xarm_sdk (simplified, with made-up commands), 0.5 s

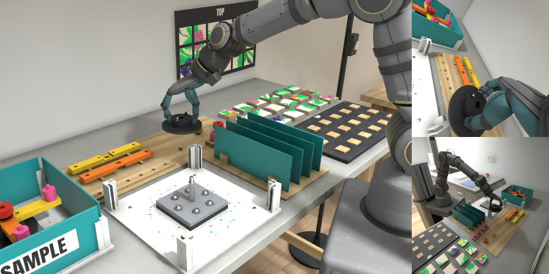R 552 -29 118, 0 0 -100, 99 16 0, 45, tips 13 10 105, 20 67 105, 5 68 105. Base. Camera 133 714 478, 39 -81 -43, -90 -43 0
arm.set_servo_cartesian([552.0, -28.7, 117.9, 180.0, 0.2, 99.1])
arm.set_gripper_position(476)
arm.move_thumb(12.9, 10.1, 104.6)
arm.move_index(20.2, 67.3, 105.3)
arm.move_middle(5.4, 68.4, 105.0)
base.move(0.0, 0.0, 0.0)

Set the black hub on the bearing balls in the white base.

arm.set_servo_cartesian([470.2, 93.8, 135.3, 180.2, 0.0, 76.9])
arm.set_gripper_position(321)
arm.move_thumb(13.8, 27.6, 102.4)
arm.move_index(19.2, 58.6, 104.2)
arm.move_middle(5.5, 59.9, 103.8)
base.move(0.0, -0.1, 0.0)
